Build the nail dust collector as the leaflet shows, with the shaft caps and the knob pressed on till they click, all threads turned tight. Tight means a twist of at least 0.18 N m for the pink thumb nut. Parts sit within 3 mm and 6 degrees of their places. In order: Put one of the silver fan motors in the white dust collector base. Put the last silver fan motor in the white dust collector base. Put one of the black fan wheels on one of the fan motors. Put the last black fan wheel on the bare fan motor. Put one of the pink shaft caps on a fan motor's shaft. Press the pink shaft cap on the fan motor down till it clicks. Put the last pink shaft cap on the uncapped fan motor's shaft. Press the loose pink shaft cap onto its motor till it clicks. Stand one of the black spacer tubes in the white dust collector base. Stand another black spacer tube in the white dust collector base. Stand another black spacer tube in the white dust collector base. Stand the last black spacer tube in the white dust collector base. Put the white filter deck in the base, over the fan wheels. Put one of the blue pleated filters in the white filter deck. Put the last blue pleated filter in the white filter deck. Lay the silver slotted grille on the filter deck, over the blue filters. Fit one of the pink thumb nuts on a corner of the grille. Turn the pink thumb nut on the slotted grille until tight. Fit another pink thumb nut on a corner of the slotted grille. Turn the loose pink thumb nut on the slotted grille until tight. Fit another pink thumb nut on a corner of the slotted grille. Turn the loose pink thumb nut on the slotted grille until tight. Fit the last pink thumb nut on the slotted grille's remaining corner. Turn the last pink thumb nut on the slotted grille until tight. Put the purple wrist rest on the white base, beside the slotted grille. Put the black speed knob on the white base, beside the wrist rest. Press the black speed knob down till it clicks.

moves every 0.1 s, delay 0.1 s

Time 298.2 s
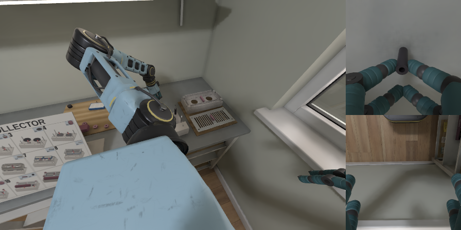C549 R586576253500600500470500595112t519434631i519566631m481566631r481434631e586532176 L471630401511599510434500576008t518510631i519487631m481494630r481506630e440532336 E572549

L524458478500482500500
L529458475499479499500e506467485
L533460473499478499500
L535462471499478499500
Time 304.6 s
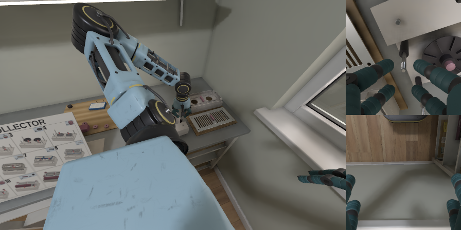C549 R586576253500600500470500595112t519434631i519566631m481566631r481434631e586532177 L511620360503599515400503499022t518520631i519481631m481481631r481519631e449522338 E572549

L527473534497493501500
L536478545496492501500
L542483551496491500500
L545487552496490500500
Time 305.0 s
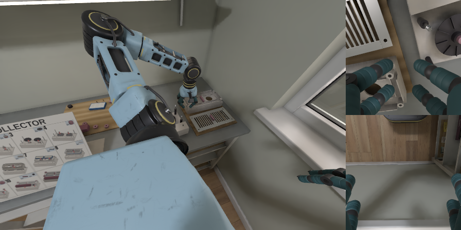C549 R586576253500600500470500595112t519434631i519566631m481566631r481434631e586532177 L520611372501599511400502492024t518520631i519480631m481481631r481520631e452525342 E572549

L547493551496490500500
L549500550496490499500
L548512547496490499500
L545525542496489499500e563582513
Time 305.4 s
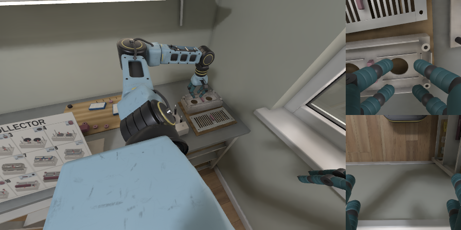C549 R586576253500600500470500595112t519434631i519566631m481566631r481434631e586532177 L538609391500600504402501480024t518520631i519480631m481481631r481520631e469549355 E572549

L537533532496490500500e560565503
L527534520498493501500
L516527510500496501500
hold
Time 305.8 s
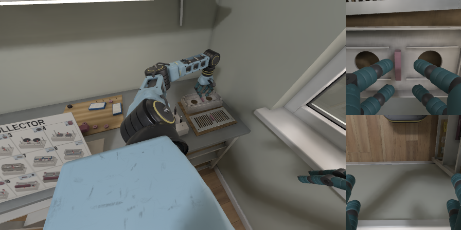C549 R586576252500600500470500595112t519434631i519566631m481566631r481434631e586532176 L548619399500600499404499472024t518520631i519480631m481481631r481520631e483565356 E572549

L502506501
hold
L500500499
hold
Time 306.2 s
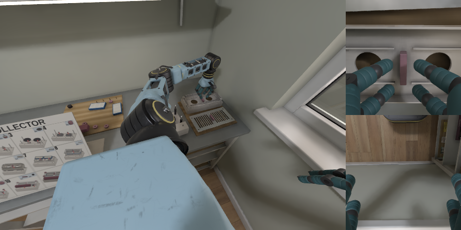C549 R586576253500600500470500595112t519434631i519566631m481566631r481434631e586532176 L549622400499600500404499471024t518520631i519480631m481481631r481520631e487567355 E572549

L500500499
L499507499
L499515499
L499519499
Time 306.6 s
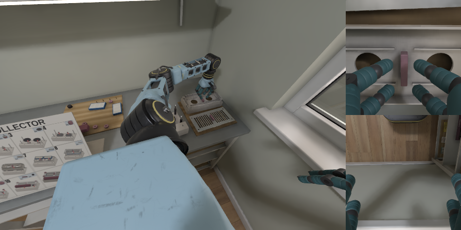C549 R586576253500600500470500595112t519434631i519566631m481566631r481434631e586532177 L549623401499600500404499471024t518520631i519480631m481481631r481520631e487568355 E572549

L499518499
hold
L499505499501500499500
hold
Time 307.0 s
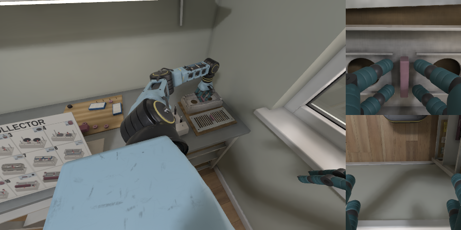C549 R586576252500600500470500595112t519434631i519566631m481566631r481434631e586532176 L549629401499600500404500471024t518520631i519480631m481481631r481520631e487569355 E572549

Lt500495500i500506500m500505500r500495500
hold
Lm500505500r500495500
Lt500495500i500506500m500505500r500495500
